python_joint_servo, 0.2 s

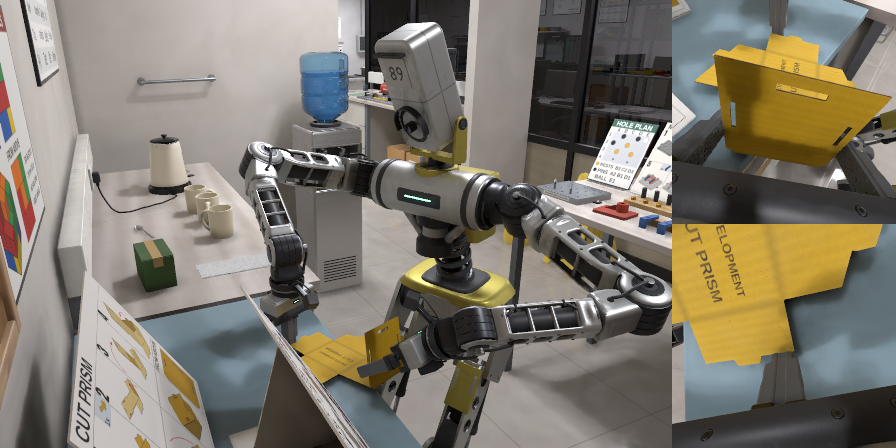R joints 108 17 -121 90 -72 66 -30, 462 -64 14, 0 -1 -100, 100 7 0, 0. L joints 50 67 -61 112 115 -49 -65, 411 142 41, 13 -80 -58, -99 -7 -12, 107. Torso joints 356. Base. Camera 1078 677 615, -68 -66 -33, -69 72 -2
right.servo_j([1.877, 0.294, -2.116, 1.567, -1.252, 1.145, -0.518])
right.gripper.move(0.000)
left.servo_j([0.868, 1.162, -1.068, 1.962, 2.014, -0.853, -1.132])
left.gripper.move(0.107)
torso.move(0.356)
base.move(0.000, 0.000, 0.000)

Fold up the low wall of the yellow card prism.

right.servo_j([1.889, 0.292, -2.105, 1.568, -1.239, 1.156, -0.519])
left.servo_j([0.870, 1.151, -1.069, 1.950, 2.024, -0.862, -1.127])
left.gripper.move(0.095)
